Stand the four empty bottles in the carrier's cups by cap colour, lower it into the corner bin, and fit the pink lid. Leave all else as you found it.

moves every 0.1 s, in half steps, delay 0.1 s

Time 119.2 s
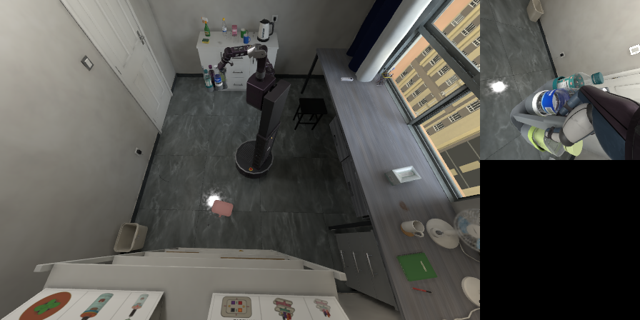C563 R449751608510593536409523465005t516518605i515540604m506533562r492530562l482535543e528708620

B517552579
B516550577
B516548574
B515545569
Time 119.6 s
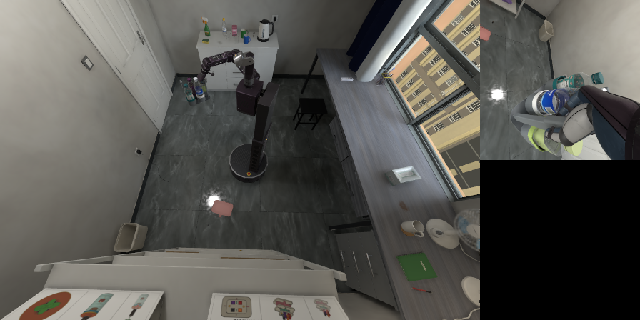C563 R408751568501593538420524444005t516518605i515540604m506533562r492530562l482535543e482708599

B514542564
B513537557
B512533551
B510528543
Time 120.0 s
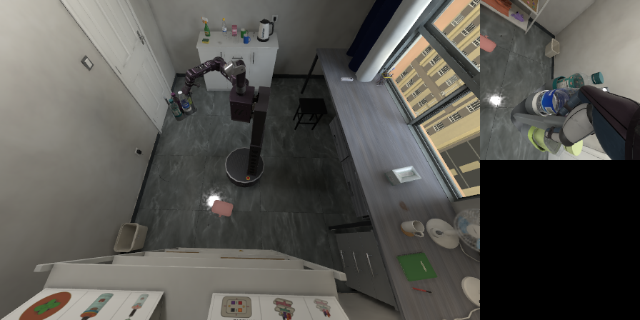C563 R382751528494593537433524430005t516518605i515540604m506533562r492530562l482535543e449708574

B508523536
B507517528
B505512519
B503507510
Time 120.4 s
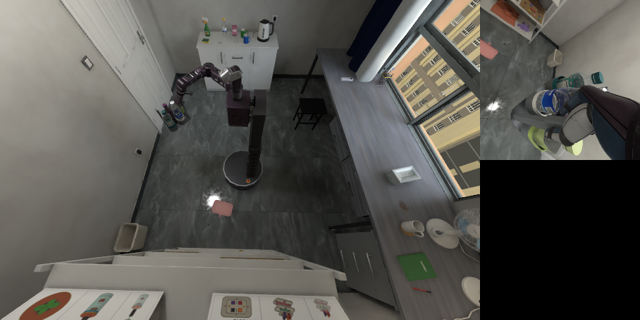C563 R371751504489593536441524423005t516518605i515540604m506533562r492530562l482535543e433708557

hold
hold
hold
hold
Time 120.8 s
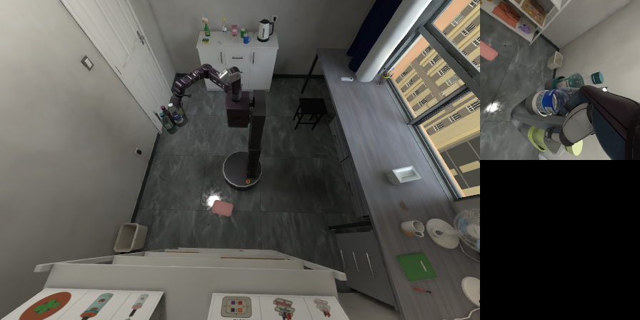C563 R370751500489593536443523422005t516518605i515540604m506533562r492530562l482535543e430708554

hold
hold
B502500501
B507500503
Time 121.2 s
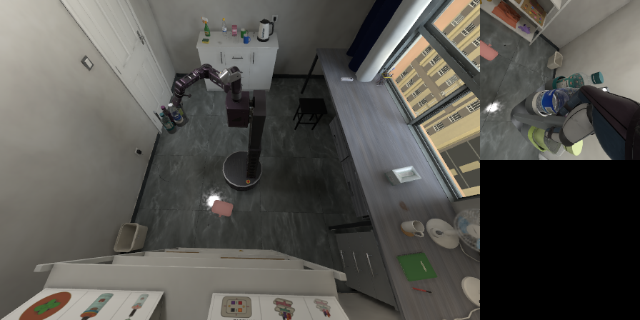C563 R370751500489593536443523422005t516518605i515540604m506533562r492530562l482535543e430708553

B513500504
B519500506
B525500509
B530500511
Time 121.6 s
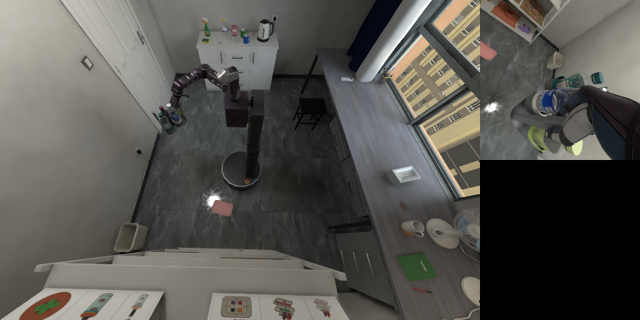C563 R365750499488593536443523421005t516518605i515539604m506533562r492530562l482535543e424708553

B534500512
B539500514
B544500516
B548501517
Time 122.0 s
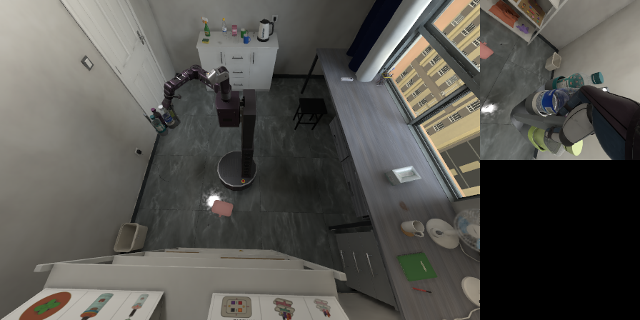C563 R349750494487593535446523419005t516518605i515540604m506533562r492530562l482535543e406708550

B552501518
B556501520
B559501521
B561501522
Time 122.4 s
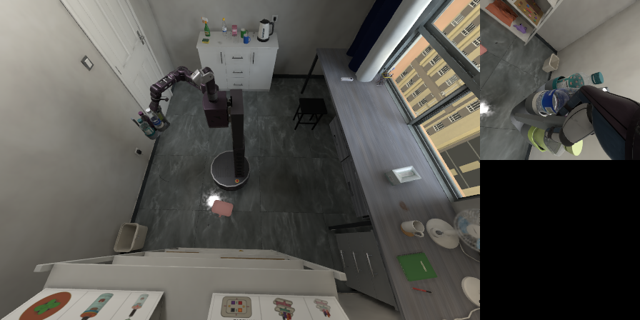C563 R325750486485593535451523416005t516518605i515540604m506533562r492530562l482535543e378708545

B564500523
B565500523
B566501523
B567502524
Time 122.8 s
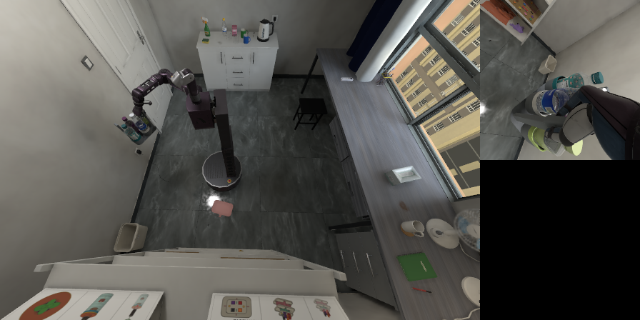C563 R295751474483593533457523413005t516518605i515540604m506533562r492530562l482535543e345708537

B567501524
B568501525
B567501524
B566501523
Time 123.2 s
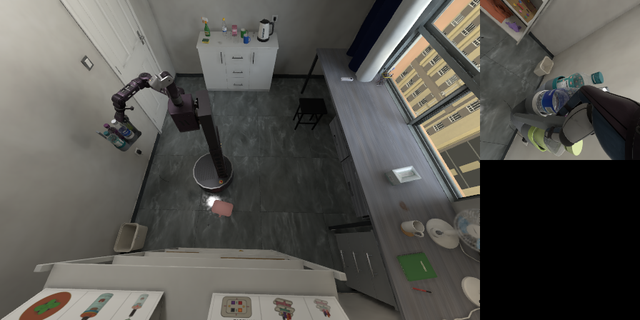C563 R269751461481593532463524410005t516518605i515540604m506533562r492530562l482535543e311708525

B565501523
B562501522
B560501522
R504496499 B557501521
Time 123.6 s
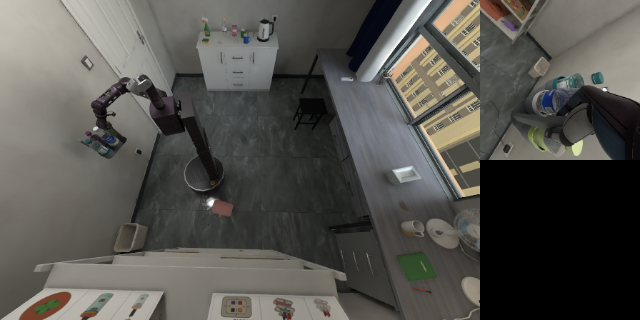C563 R238751443478593531470523408005t516518605i515540604m506533562r492530562l482535543e278708512

B554500519
B550500517
B546500517
B541500515
